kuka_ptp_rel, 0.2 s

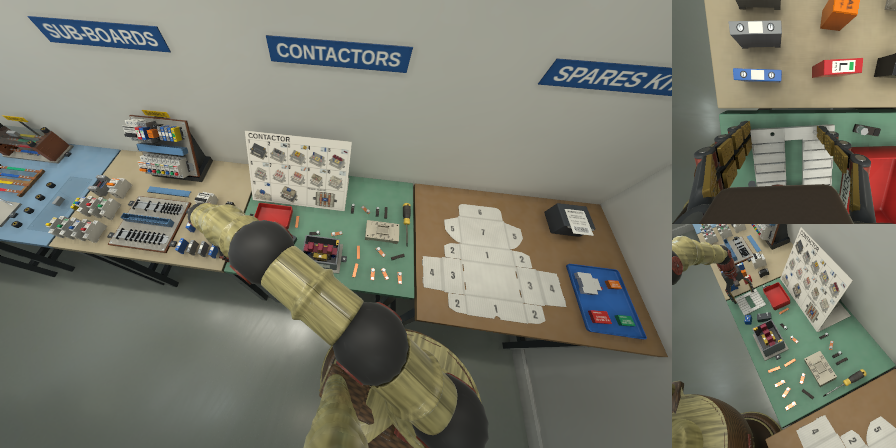R joints -78 55 19 56 -4 47 -30, 208 750 20, 6 3 -100, 94 35 6, 102. Torso joints 257. Camera 32 230 928, 43 20 -88, 43 -90 1

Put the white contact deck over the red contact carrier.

PTP_REL {A1 -0.01, A2 0.04, A3 -0.07, A4 -0.07, A5 0.00, A6 0.11, A7 0.00}
GRIP(94.4)
